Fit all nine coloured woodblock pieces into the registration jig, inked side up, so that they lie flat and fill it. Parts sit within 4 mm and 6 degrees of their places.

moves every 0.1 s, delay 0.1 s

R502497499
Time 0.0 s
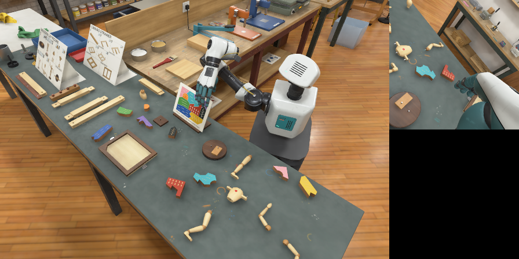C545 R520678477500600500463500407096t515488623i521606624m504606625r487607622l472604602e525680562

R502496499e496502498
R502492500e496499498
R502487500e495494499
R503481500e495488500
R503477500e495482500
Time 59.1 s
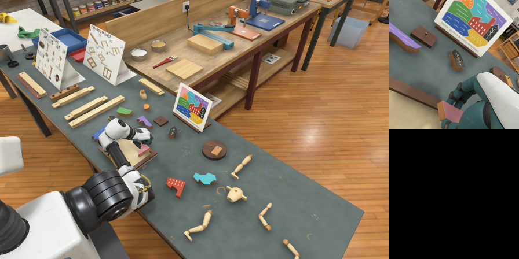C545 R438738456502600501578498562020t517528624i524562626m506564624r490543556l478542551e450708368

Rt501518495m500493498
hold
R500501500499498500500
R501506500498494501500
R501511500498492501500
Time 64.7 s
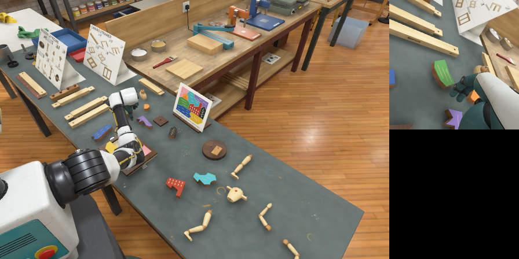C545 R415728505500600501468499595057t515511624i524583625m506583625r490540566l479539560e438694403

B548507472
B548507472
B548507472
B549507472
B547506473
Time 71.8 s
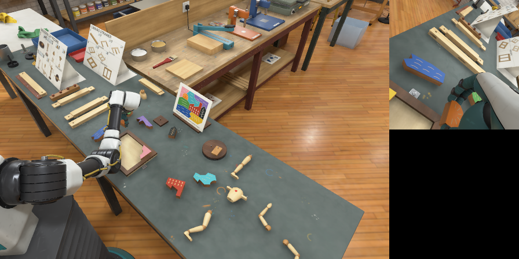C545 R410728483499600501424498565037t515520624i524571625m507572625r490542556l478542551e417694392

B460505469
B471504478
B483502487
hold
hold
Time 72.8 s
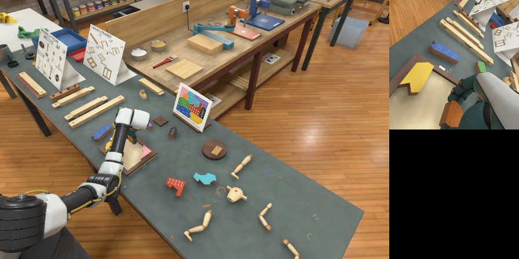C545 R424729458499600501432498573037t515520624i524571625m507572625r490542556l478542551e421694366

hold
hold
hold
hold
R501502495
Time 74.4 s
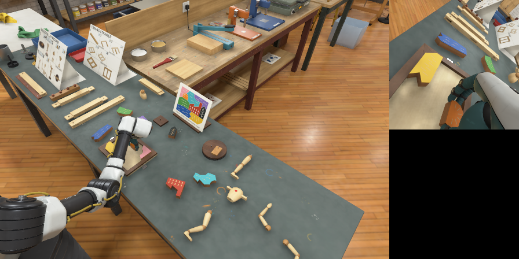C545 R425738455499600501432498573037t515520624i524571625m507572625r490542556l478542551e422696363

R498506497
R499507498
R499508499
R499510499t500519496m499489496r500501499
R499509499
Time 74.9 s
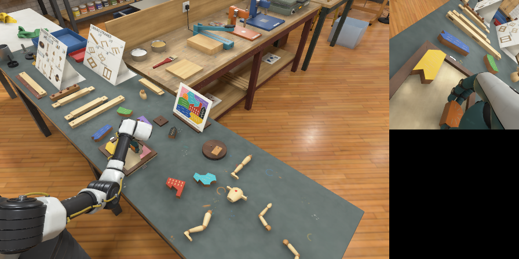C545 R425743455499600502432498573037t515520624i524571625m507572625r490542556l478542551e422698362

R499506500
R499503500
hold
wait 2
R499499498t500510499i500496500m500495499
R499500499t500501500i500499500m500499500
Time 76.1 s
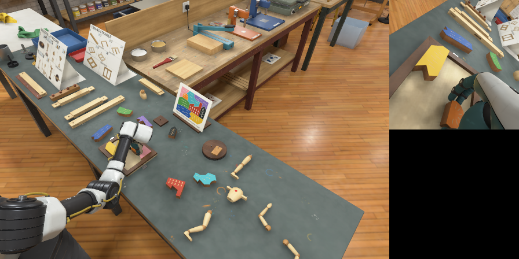C545 R425746455499600502432498573044t514516625i524574625m506575625r490543556l478542551e421698362

R499480498t501497500i500505500m500505500l501498506
R503467497t500492500i500510500m500510500r500499505
R510458494500502500500t500492500l500500503
R525461487500504500500r500499504l500500502
R539474479499507500500r500500502
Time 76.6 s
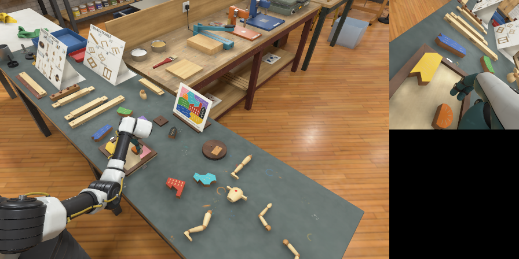C545 R427735454499600503432498574067t515506625i524588625m506588626r490540564l478539558e424697362

R553487473499509500500
R559494470499510500500
R563497469499510500500
R562498469500511500500
R562498469500511500500
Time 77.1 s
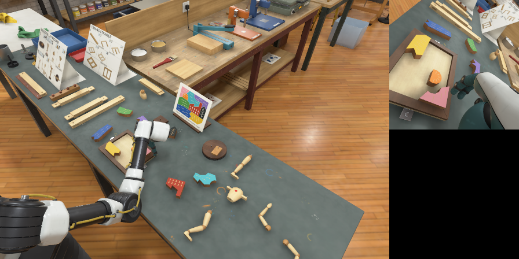C545 R453728442500600501444499583070t515504625i524589625m506590626r490540566l478539559e444697349

R562498468499511500500
R563497468499511500500
R563498468500511500500
R563498468500511499500
R562499469500511499500
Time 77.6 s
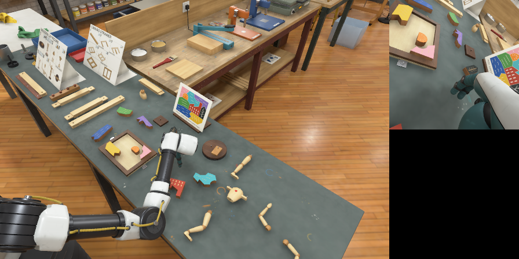C545 R481728428500600501459499591070t515504625i524589625m506590626r490540566l478539559e466688331

R559501471500510500500
R554504473499509500500
R541506479499507500500
R526507486500505499500
R512505493
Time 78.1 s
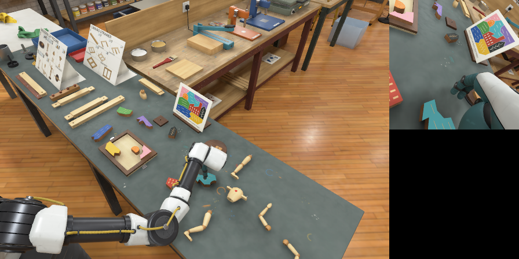C545 R513730413500600500476500597070t515504625i524589625m506590626r490540566l478539559e475677324

hold
hold
hold
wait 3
R498499500
hold
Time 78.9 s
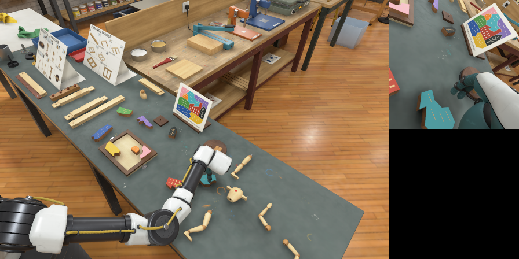C545 R516732411500600500478500598070t515504625i524589625m506590626r490540566l478539559e476677324

hold
hold
R496513499500500501500
R495527499
R495533500501499501500
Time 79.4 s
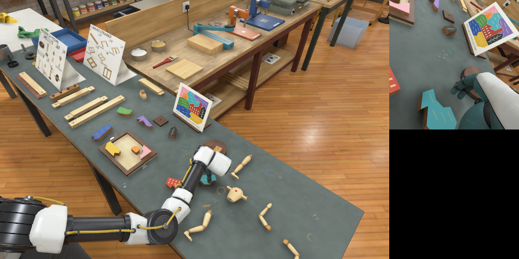C545 R515736411500600500478500598070t515504625i524589625m506590626r490540566l478539559e475678325

R497528500t500504500i500494500m500495500
R498520499
R498512498t500504500i500494500m500495500
R498505499t500504500i500495500m500495500
Ri500495500m500495500
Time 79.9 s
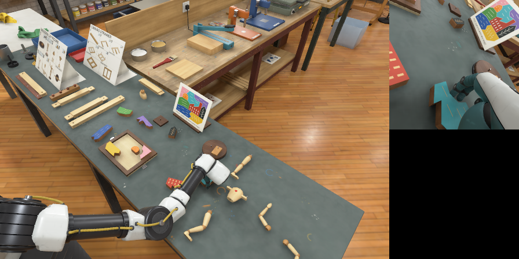C545 R515748412499600501477499597060t515508625i524583625m506584626r490540566l478539559e470683330

Rt500504500i500495500m501495500
Rt500504500i500495500m501495500
Rt500504500i499500500m500495500
Rt500499500m500494500
Rt500503500i499498500m500498499
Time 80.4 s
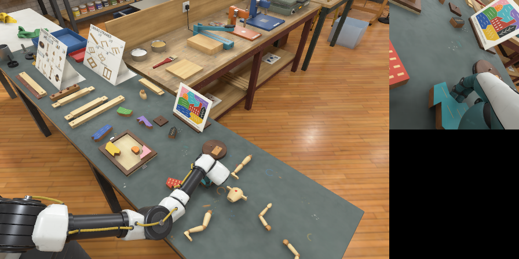C545 R515748412499600501477499597052t515511625i524579625m506577626r490540566l478539559e470683331

Rt500511499i500493500m500496499r500500498l501500498
Rt501519498i500491499m499494498r500500497
Rt501520497i500490499m499493498r500500497l501500497
R498496499t502521497i499488498m499491498r500500497
R498489499r500500497l500500498
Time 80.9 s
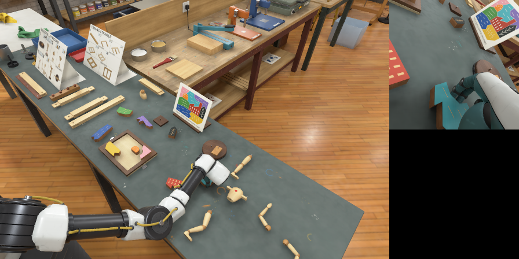C545 R515748412499600501477499597048t515513624i524578626m506576625r490540563l479539557e470683331

R498479499r500500497l500500498
R495465501500501500500r500500497l500501498
R487455505
R472457514500503500500r500501498l500501498
R457468522500504500500
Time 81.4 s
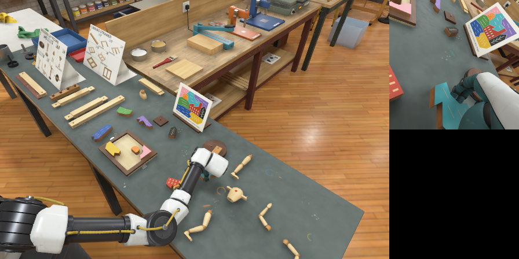C545 R512734413499600501478499598048t515513625i523577625m506575625r490540559l479540554e474680325

R444483530500505500500
R437492534500505500500m500491498r499501498l500501498
R435497536500506500500
R436498536500506500500
R436499536500506500500r500502499
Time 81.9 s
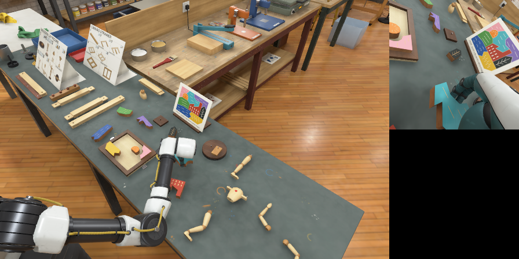C545 R484728429500600501488499599048t515513625i523577625m507575625r490541556l478542551e465690328

R436498535501506500500
R434498535501506500500
R436498535500506499500
R435499535500506499500
R435498535500506499500
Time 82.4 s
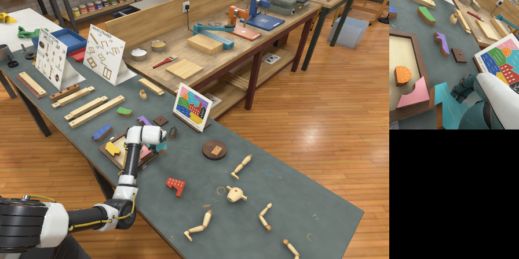C545 R453728447499600501498499600048t515513625i523577625m507575625r490543556l478542551e437703347

R436499534500506500500
R437502534500505500500
R444511530501505500500
R453520525501504499500
R469522515501503499500
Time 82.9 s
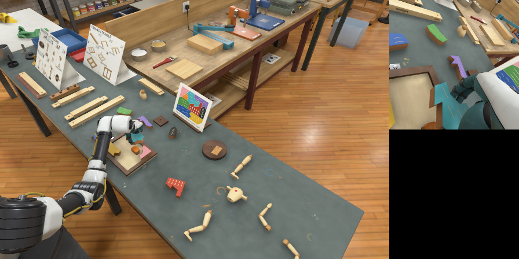C545 R423732463499600501507499600048t515513625i523577625m507575625r490543556l478542551e408700362

R484518507
R495510502
hold
hold
hold
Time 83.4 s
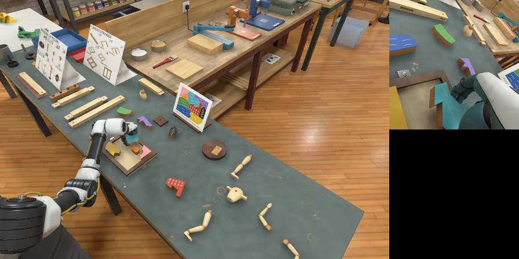C545 R417738467500600502509498600048t515513625i523577625m507575625r490543556l478542551e401698364

R498500498500501500500
R498502497
R498505497
R499507498
R499510499
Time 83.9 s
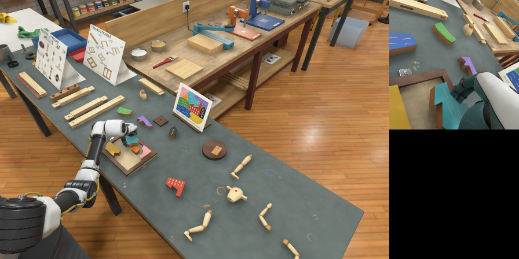C545 R416740466500600502510498599048t515513625i523577625m507575625r490543556l478542551e401699363

R499511499
R499509499
R500506498t503521497
R502502497
R504499495
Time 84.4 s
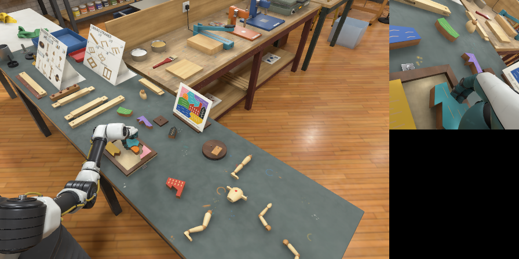C545 R417745466500600502510498599048t515513625i523577625m507575625r490543556l478542551e401699363

R507498493
R509497492
R509498491
R508498492
R505499494
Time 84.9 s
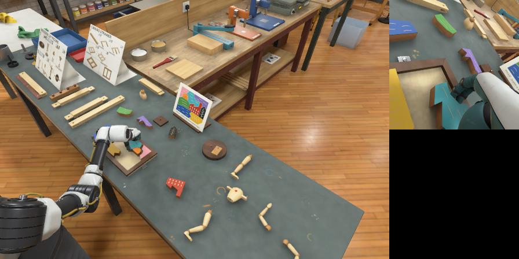C545 R421745463500600502510498599048t516513625i523577625m507575625r490543556l478542551e403701360

R503499496
hold
hold
hold
R500497500
R501497501500499499500
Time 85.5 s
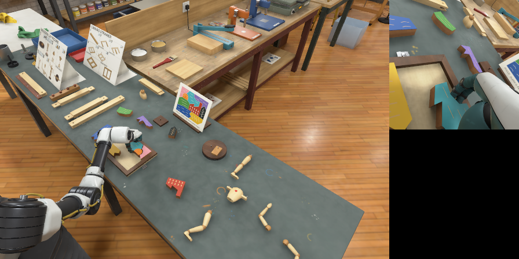C545 R422746462500600502510498599048t516513625i523577625m507575625r490543556l478542551e405702359

hold
Rt501520497m499492498
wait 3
R499499499t500516498i499491499m500494499
Rt500505500i500497500m500498500
Rt500499500i500501500m500501500
Rt500497500i500503500m500503500
R499499499t500496500i500505500m500505500
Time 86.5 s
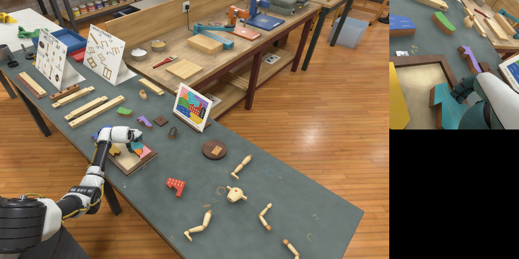C545 R423746462501600502509498600051t516511625i523578626m507576626r490543556l478542551e405702359

R499497499t499493500i500508500m500512500r500498504l500499504
R499491499t499496500m500509500l500499503
R500482499t499504500i500496500m499498500r500498510l501498508
R502469498t499504500i500496500m499495500
R508460496500499500500t500504500i500496500m500495500
